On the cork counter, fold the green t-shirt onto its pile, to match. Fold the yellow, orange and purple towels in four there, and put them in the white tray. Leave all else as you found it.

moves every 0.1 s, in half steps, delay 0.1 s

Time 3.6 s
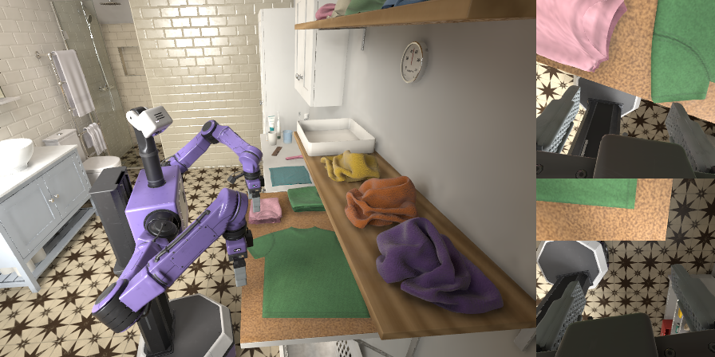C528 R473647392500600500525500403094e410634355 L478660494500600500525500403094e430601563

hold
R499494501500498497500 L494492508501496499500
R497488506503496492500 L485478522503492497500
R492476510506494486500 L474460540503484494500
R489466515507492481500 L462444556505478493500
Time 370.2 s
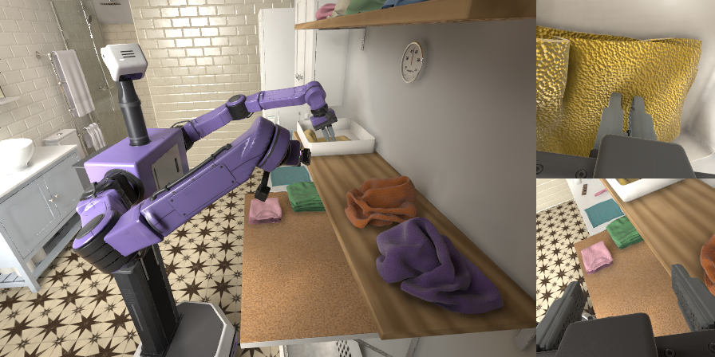C528 R508568406521550584597500476094e424581348 L563604525540592503591460506011e464571552

L524502503500500492500
L525500501500500492500
L523500501500500492500
L523500501
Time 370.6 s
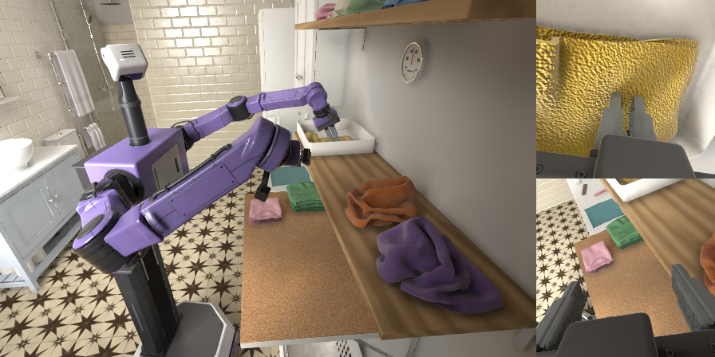C528 R508568406521550584597500476094e424581348 L567603525544590503589456506011e465572550

L518502502500500494500
L514502501
hold
hold
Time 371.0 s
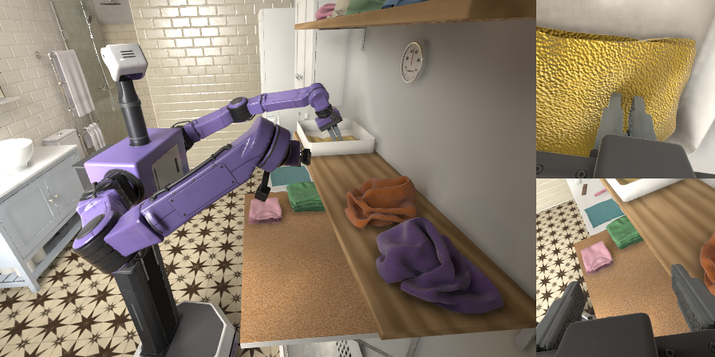C528 R508568406521550584597500476094e424581348 L570604525547588503588453505011e466572549

hold
L499484501500500497540
L494466500500500494540
L485442495500500492540
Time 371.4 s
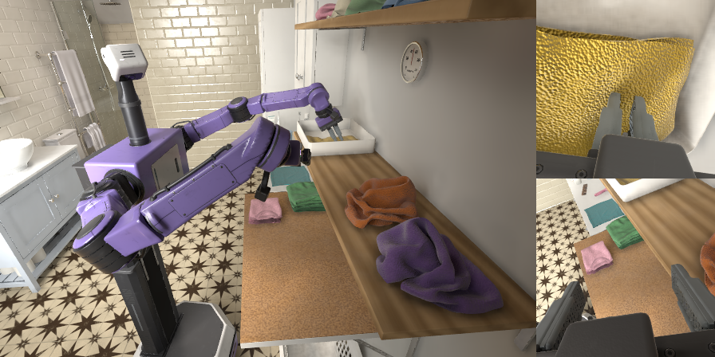C528 R508568406521550584597500476094e424581348 L570602525548588503588452505029e466572549

L475430487500500492512
L470420479499500493500
L466420471499500493500
L465422467499500493500
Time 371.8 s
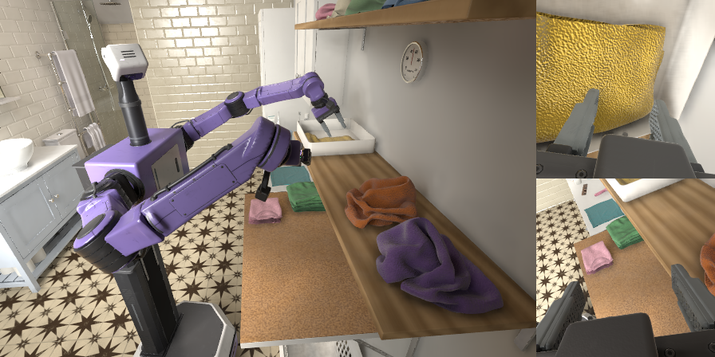C528 R508568406521550584597500476094e424581348 L566590523552585503585448505056e463567551

L465424467502500493500
L463424468500500494500
L463426468500500494500
L467436473500498494500
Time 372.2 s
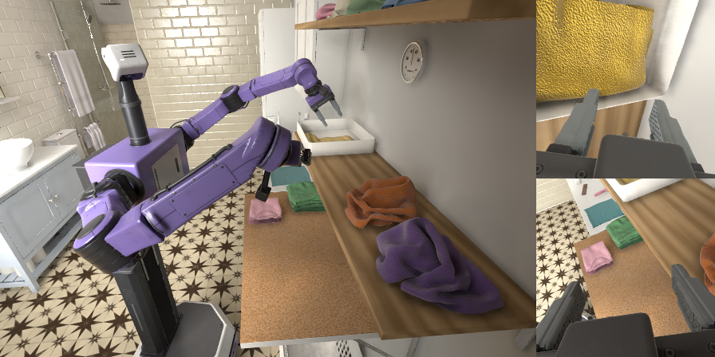C528 R508568406521550584597500476094e424581348 L559575516556583503583444505056e458559551

L476450476
L487470485500500497500
hold
hold
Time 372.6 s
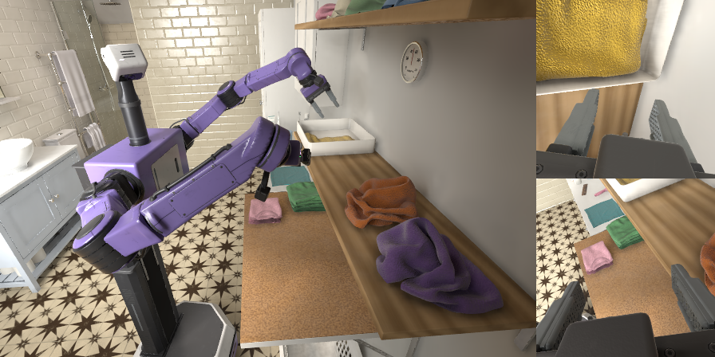C528 R508568405521550584597500476094e424581348 L555568513558582504581442506056e457556549

hold
hold
R496506498501500499493 L497502494493492501500
R496514496503500500500 L495502488489484502500
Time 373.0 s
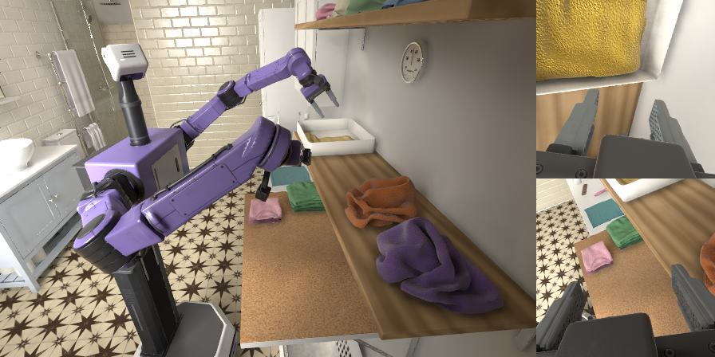C528 R508568406521550584597500476094e424581348 L555568513558582504581442506056e457556549

R496520496504498499493 L495504483483478502500
R496520496 L495504483483478502500
R496520496504498499493 L497504484483478502500
R494518497 L495504486484478501500
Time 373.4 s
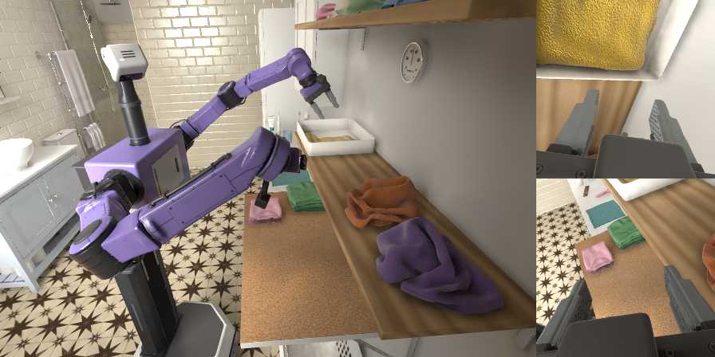C528 R508571405521547586597500477073e422584346 L555569510556583503580445524056e457556548

R494518497503500500493 L495502486484478501500
R494518497503500500500 L495502486484480501500
R496518496504498499493 L497502484483480502500
R496518496504498499500 L497504484483478502500
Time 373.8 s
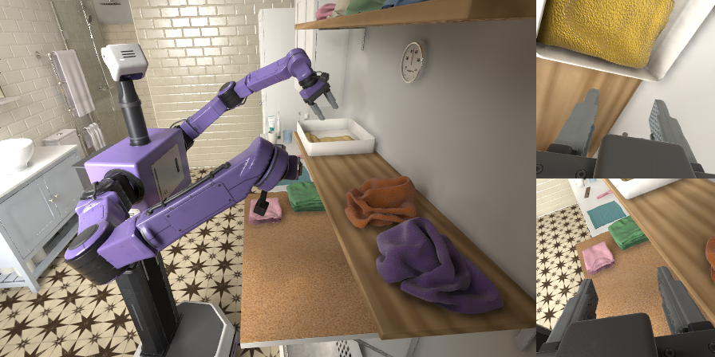C528 R507575404521545587597500477059e420586345 L554569507555583502576448539056e458556547

R496518496504498499493 L497506484484478503500
R494520497 L495504486484478503500
R496518496503500500500 L495504486483480502500
R494518497503500500500 L497502484484480501500
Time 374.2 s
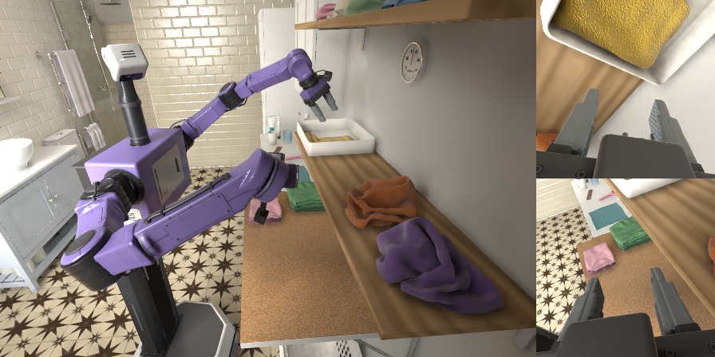C528 R506578403521543588597500477052e419588344 L553570504554584501571455554056e458556545

R494518497504498499500 L497504484484478501500
R494520497504498499500 L497502484483478502500
R497518494504498499497 L495504486483478502500
R496518496503500500497 L495504486483480502500
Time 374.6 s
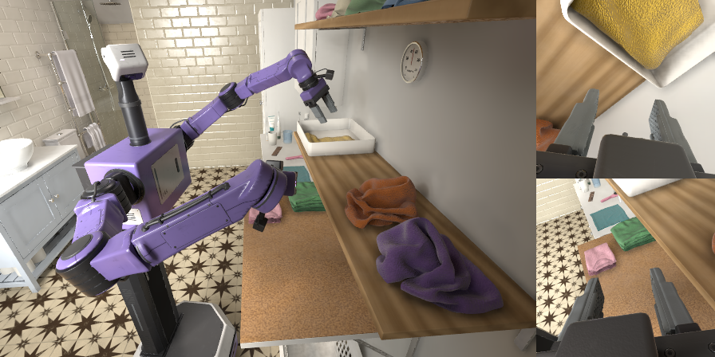C528 R505581403520541589598500478052e417589342 L553571502553585499563462568056e459557544

R494518497503500500497 L495504486484480501500
R494518497503498500500 L495502486483478502500
R496518496504498499500 L497502484483478502500
R496518496 L497504484484478503500
